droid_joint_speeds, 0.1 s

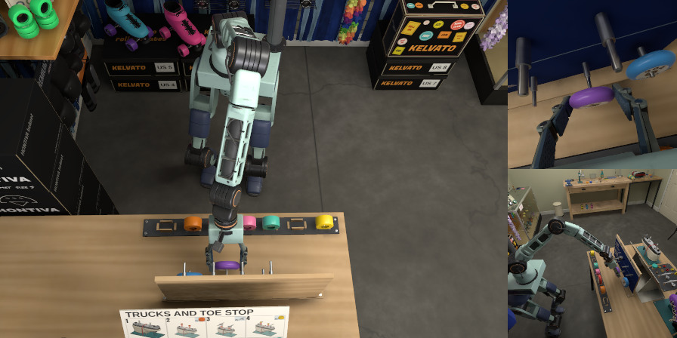R joints -22 50 -19 85 34 25 -27, 705 117 92, 41 8 -91, 20 -98 0, 78. Torso joints 358. Base. Camera 1047 203 1400, -46 -4 -89, -17 99 4

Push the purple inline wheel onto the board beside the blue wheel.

[0.02, 0.04, 0.00, -0.08, -0.01, 0.04, 0.01, 0.52, 0.000, 0.000, 0.000, 0.00]
